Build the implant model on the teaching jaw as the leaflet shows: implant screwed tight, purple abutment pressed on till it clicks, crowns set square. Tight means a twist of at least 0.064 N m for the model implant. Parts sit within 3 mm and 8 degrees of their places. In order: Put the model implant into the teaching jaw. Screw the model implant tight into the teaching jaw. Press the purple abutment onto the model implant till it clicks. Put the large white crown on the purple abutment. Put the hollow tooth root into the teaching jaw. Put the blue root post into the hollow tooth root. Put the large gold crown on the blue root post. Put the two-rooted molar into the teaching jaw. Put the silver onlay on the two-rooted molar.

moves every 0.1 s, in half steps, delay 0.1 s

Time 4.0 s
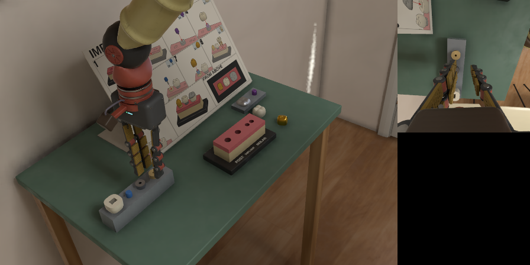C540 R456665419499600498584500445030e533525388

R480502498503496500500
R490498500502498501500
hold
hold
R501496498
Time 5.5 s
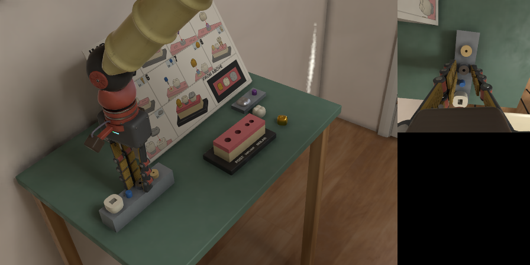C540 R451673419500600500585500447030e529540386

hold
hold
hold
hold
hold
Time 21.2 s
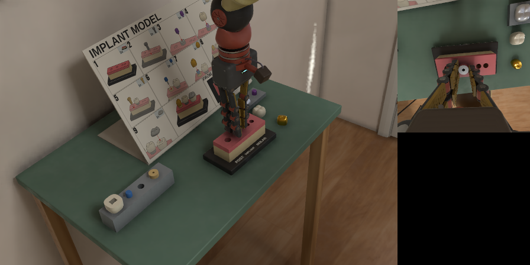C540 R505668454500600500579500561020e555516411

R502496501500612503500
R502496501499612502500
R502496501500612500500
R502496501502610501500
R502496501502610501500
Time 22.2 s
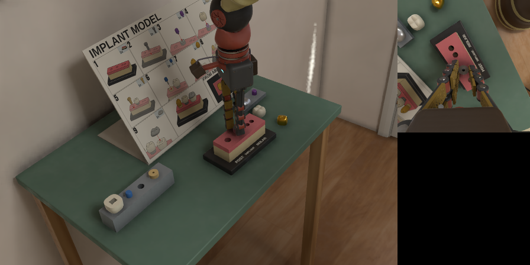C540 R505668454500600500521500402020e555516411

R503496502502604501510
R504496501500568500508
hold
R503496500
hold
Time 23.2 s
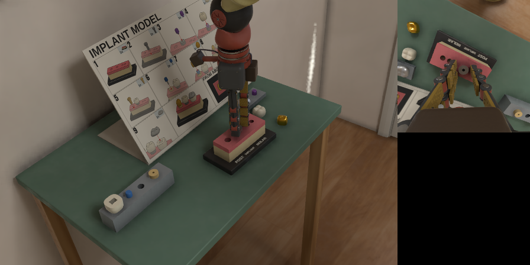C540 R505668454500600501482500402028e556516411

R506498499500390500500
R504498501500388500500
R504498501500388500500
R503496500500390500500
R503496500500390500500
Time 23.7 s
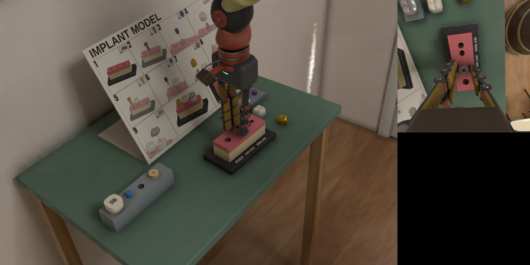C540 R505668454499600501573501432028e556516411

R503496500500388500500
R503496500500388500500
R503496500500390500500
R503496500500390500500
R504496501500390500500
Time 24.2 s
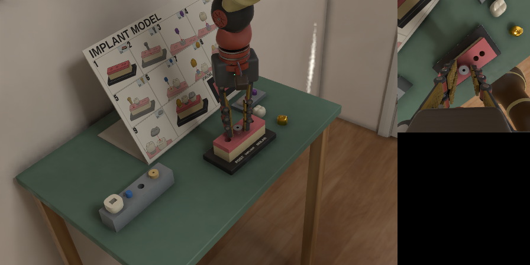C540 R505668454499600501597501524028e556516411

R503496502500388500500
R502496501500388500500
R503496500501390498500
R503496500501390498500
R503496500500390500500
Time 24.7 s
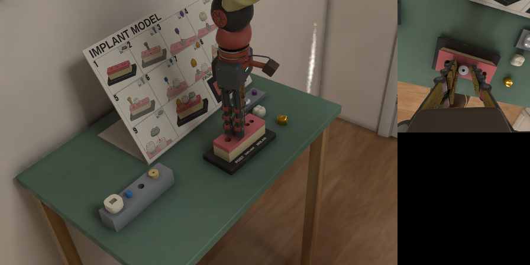C540 R505668454500600501532500595028e556516411

R502496501500388500500
R502498501500388500500
R503498500500390500500
R503496500500390500500
R503496500500390500500
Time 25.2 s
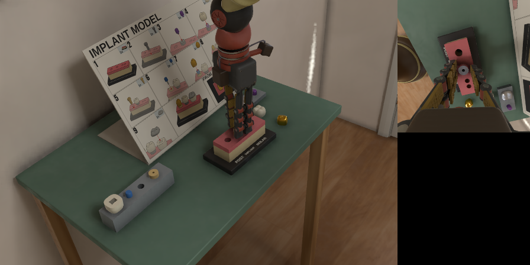C540 R505668454500600500438499578028e556517411

R503496500500388500500
R503496500500388500500
R503496500500390500500
R503496500500390500500
R503498500500396500500
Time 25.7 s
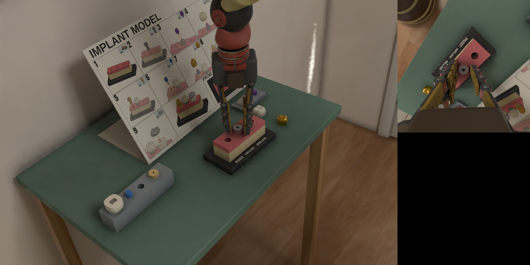C540 R505668454500600501400500500028e556517410

R503496500500434500500
R503496500500474500500
R503496500
R503496500499500502488
hold
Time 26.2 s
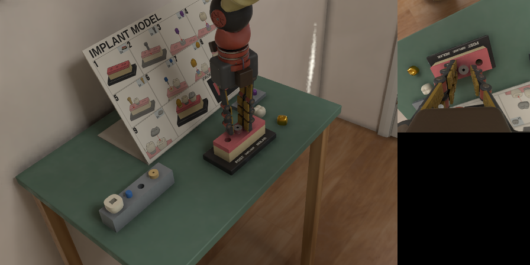C540 R505668454500600501412500452028e556517410

hold
hold
hold
hold
hold
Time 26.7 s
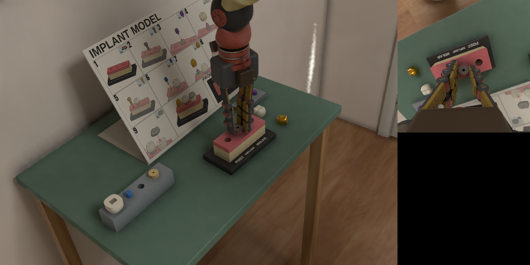C540 R505668454499600500412499452021e556517411

hold
hold
R503498500500500500495
Re490504507
hold
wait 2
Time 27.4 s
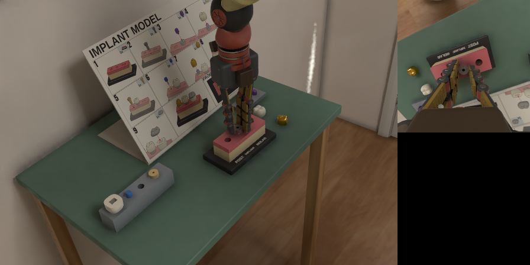C540 R505668454499600500412500452020e556516411

hold
R503498500500544500500
R503498500500590500500
R503498500500610500500
R503498500500610500500
R503498500500610500500
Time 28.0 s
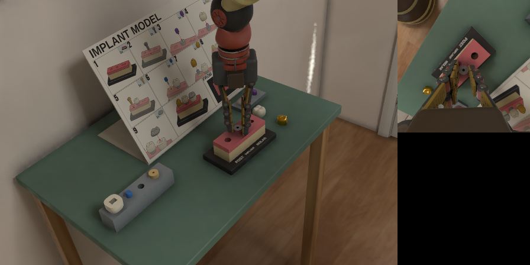C540 R505668454499600500401499510020e556516411

R503498500500612500500
R503498500500612500500
R503498500500610500500
R503498500500610500500
R503498500500612503500
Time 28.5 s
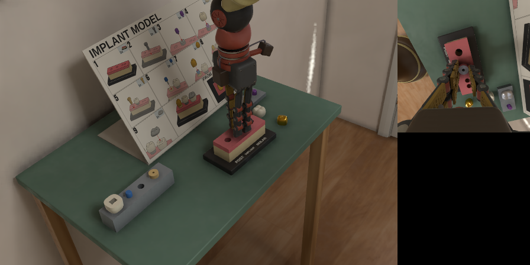C540 R505668454500600500454500589020e556516411

R503498500500612503500
R503496500500610500500
R503496500500610500500
R503496500500610500500
R503496500500612503500
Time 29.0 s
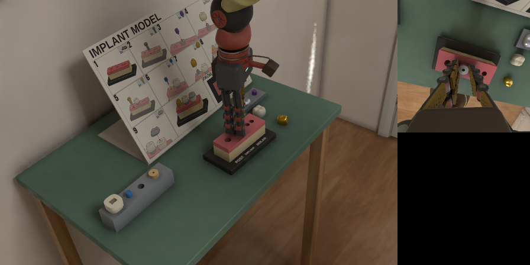C540 R505668454500600501541500591020e556516411

R503496500499612502500
R503496500499612502500
R503496500500610500500
R503496500502610501500
R503496500502610501500
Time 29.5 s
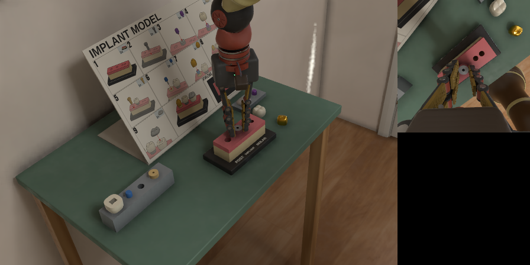C540 R505668454500600500599500514020e556516411

R502496501500612500500
R502496501499612502500
R502496501499610502500
R502496501502610501500
R502496501500612500500
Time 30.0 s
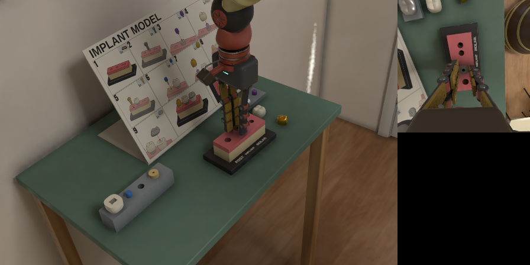C540 R505668454499600500566500425020e556517411

R502496501500612500500
R502496501500610500500
R502496501502602501510
R503496500502566501508
R503496500500526500500
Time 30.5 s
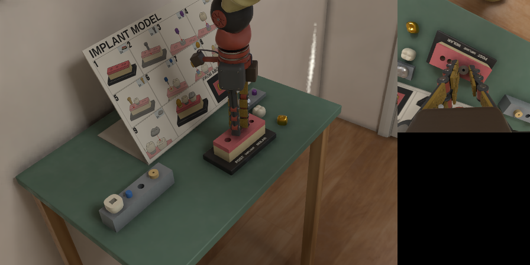C540 R505668454499600500468500405020e556517411

R503496500500504500500
hold
hold
R503496500500500500500
hold
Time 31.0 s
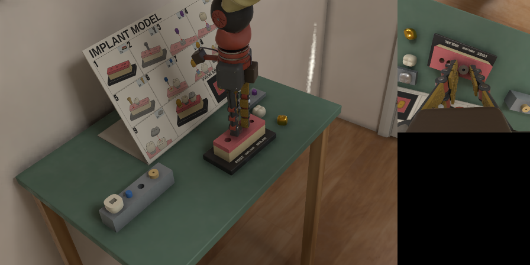C540 R505668454499600500463500407028e556517411

R503498500500492500500
R503498500500456500500
R503496500500416500500
R503496500500394500500
R503496500500390500500
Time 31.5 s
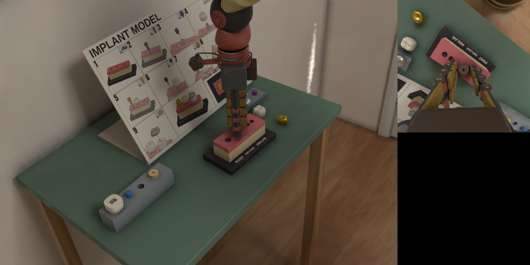C540 R505668454499600500502500400028e556517410

R506498499500388500500
R506496499500388500500
R504496501500390500500
R502496501500390500500
R503496500500388500500
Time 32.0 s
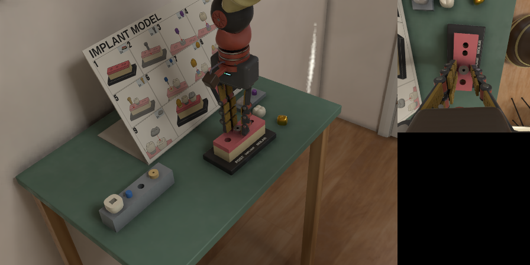C540 R505668454499600501585501448028e556517410

R503496500500388500500
R503496500500390500500
R503496500500390500500
R503498500500390500500
R504496501500388500500
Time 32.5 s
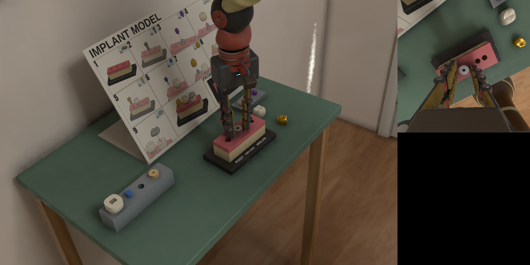C540 R505668454499600500590500543028e556517410

R504496501500388500500
R502496501500390500500
R503496500500390500500
R503496500500388500500
R503496500500388500500
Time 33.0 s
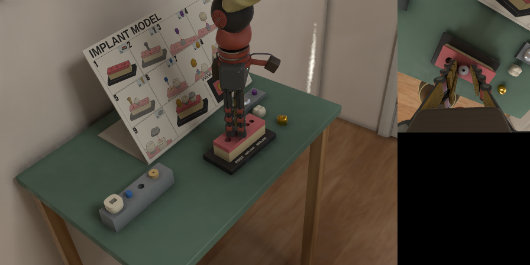C540 R505668454499600500512500599028e556517410

R502496501500390500500
R502498501502390501500
R502496501502390501500
R503496500500388500500
R503496500500388500500
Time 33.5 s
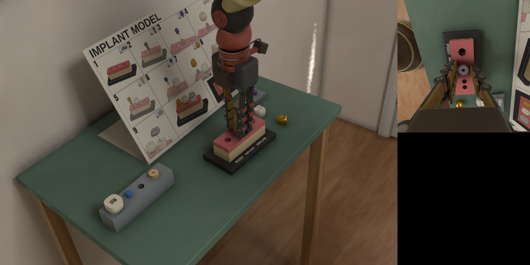C540 R505668454499600500423499564028e556517410

R503498500500390500500
R503496500500390500500
R501496498500388500500
R501496498502396501500
R503496500502434501500
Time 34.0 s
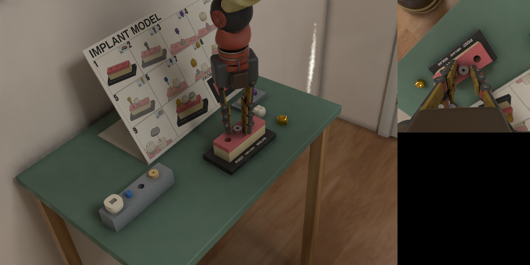C540 R505669454500600500402500479028e556517410

R503496500500474500500
hold
R503496500500500500487
hold
hold
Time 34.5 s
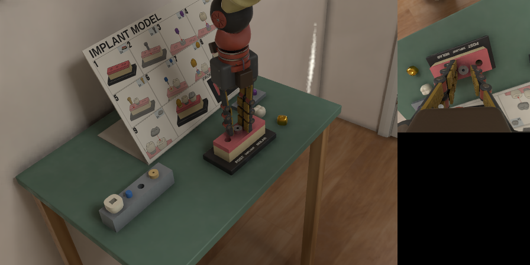C540 R505669454500600501413500451028e556517410

hold
hold
hold
hold
hold
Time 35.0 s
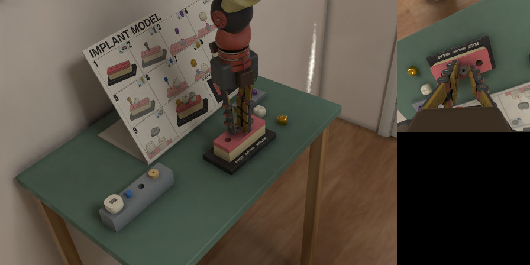C540 R505668454500600501413500452020e556517410

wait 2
R502498501500546500500
R502498501499592502500
R502498501499612502500
R503498502500612500500
R503498500500612500500
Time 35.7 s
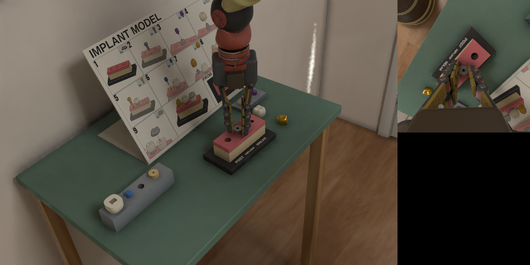C540 R505668454499600500401499511020e556517410

R503498500502614501500
R503498500502614501500
R504498501500614500500
R504498501499612502500
R504498501499612502500
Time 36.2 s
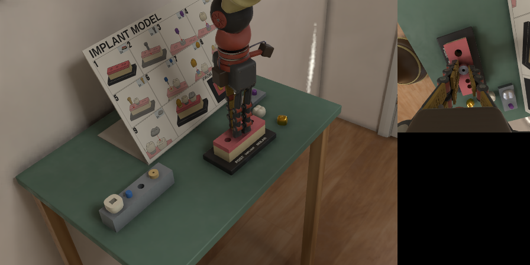C540 R505669454500600501448499586020e556517410

R503496500500614500500
R503496500500614500500
R503496500500614500500
R503496500500614503500
R503496500500612503500
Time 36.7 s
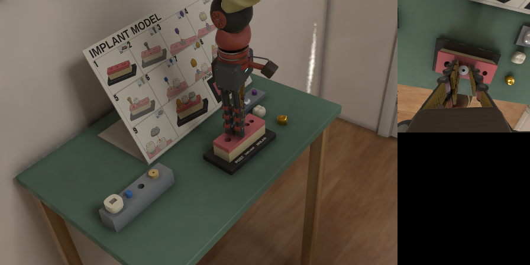C540 R505669454500600500555500584020e556517410

R503496500499612502500
R503496500500614500500
R503496500500614500500
R501496498500614500500
R501496498499614502500
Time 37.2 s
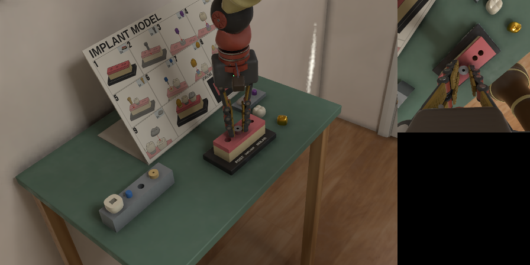C540 R505669454500600501600500498020e556517410

R501496498500612503500
R503496500502612501500
R503496500500614500500
R502498501500614500500
R503498500500614503500
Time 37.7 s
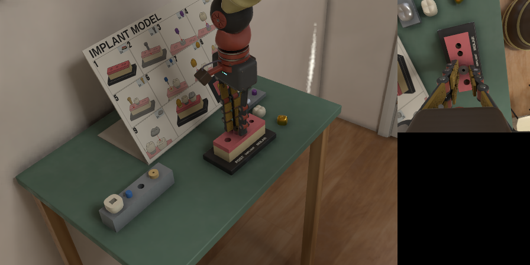C540 R505669454500600500551500414021e556518410

R501498498502606501500
R502496501500570500500
R500496500500528500500
hold
hold
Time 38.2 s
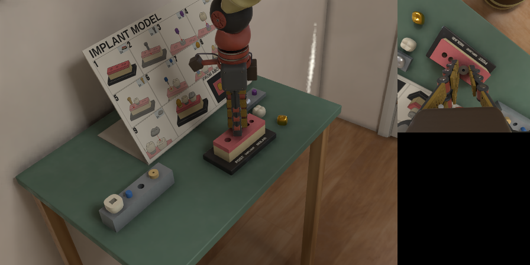C540 R505669454500600500492500400020e556518410

R503496500500500500510
R503496500500500500508
hold
hold
hold
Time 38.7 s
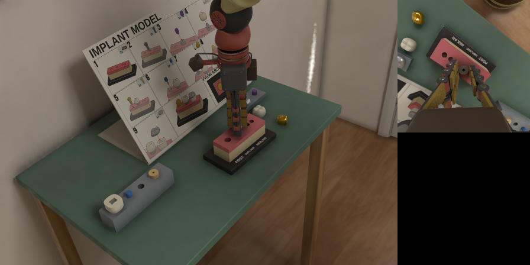C540 R505669454500600500492500400025e556518410

R503498500
R503494500
R504476501
R505458506500498503494
R511460533499486502500
R520474561500476500500
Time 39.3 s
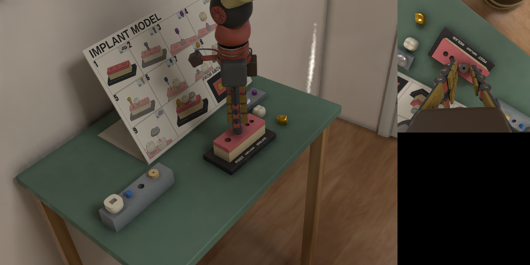C540 R505666454500600501492501400027e557514409

R526498583498468499500
R529512590500464500500
R527520589500464500500
R526518586500464500500
R526516586502464501500
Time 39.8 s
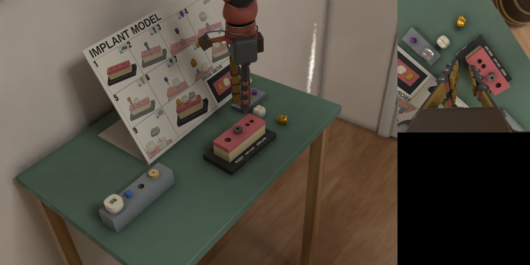C540 R510664472499600500517500401022e562521420

R528516584502464501500
R526516583503464500500
R524518582503464500500
R523518574502468501500
R521516560502474501500
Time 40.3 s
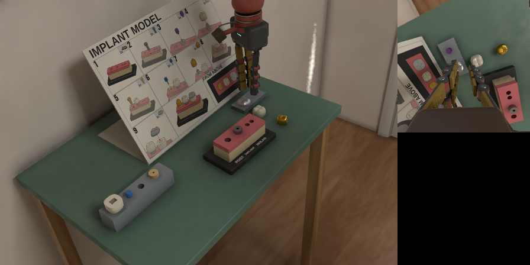C540 R517670497500600500550500414022e567536430

R515514538502482501500
R505514516
R502510504
R501506498503500500500
hold
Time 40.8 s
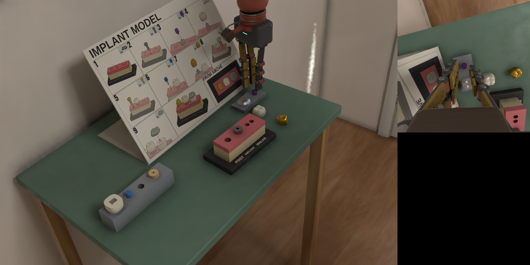C540 R519675507499600499562500421022e570546435

hold
R500496497500500500500
hold
hold
hold
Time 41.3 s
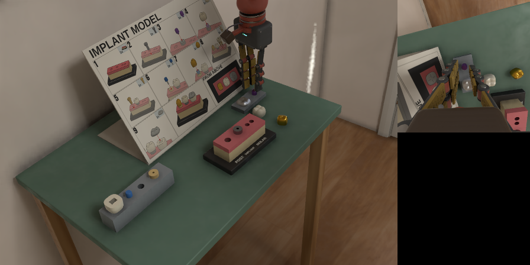C540 R519676507500600500562500422022e570547435

R502494497
R504500495
R504508495
R504516495
R501514496
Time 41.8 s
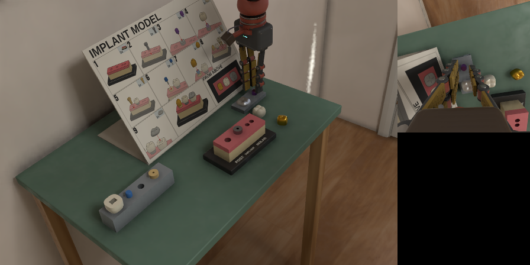C540 R520677507500600500562500422022e570548435

R501510496
hold
hold
R502494497502500501486
hold
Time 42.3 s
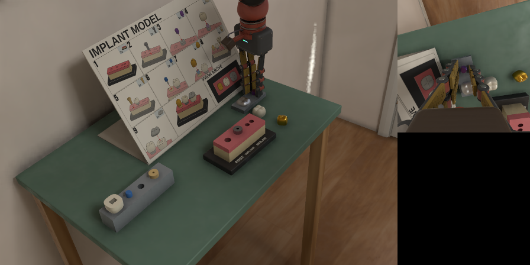C540 R519680507500600500562500422022e570550435

hold
hold
hold
hold
hold
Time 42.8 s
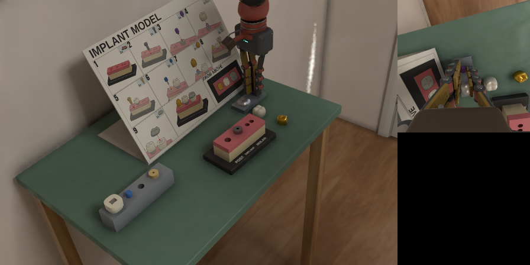C540 R520680507499600500562501422012e570550435

hold
R501492496500498500495
R500474493
R498454486500494500500
R491450459500482500500
R483462428498470499500
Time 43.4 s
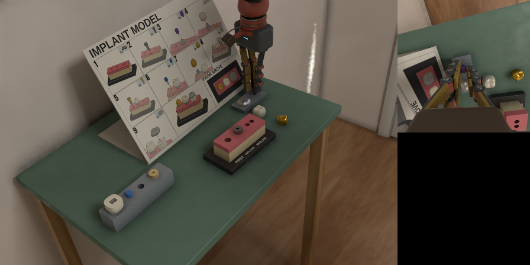C540 R519676506499600501564501423012e570545434

R478472415500462497500
R475472415498460499500
R477474416498462499500
R478474418498462499500
R480474419500462500500
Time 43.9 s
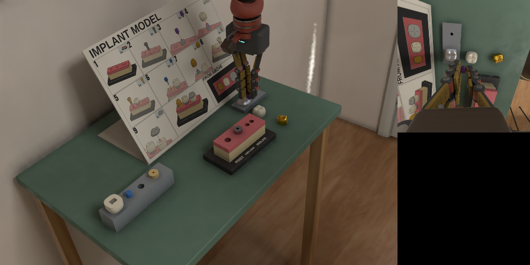C540 R514668486500600501584501446011e565528425

R479474420499462502500
R482474420497462500500
R480474421498462499500
R482478425498464499500
R482480433498468499500
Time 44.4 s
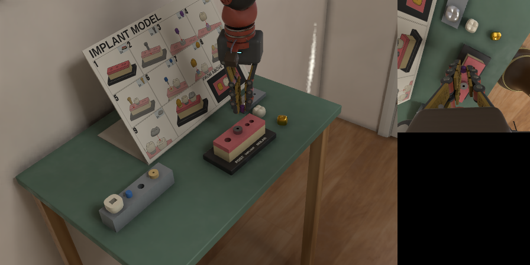C540 R509663465499600501598501478011e561516414

R488490452497476500500
R496500472499484502500
R498506489
R502508497
R503504500
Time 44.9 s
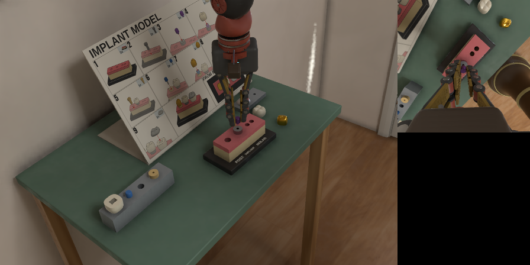C540 R506661454499600500600501497011e558512409

R503500500500500500500
hold
hold
hold
R504502501
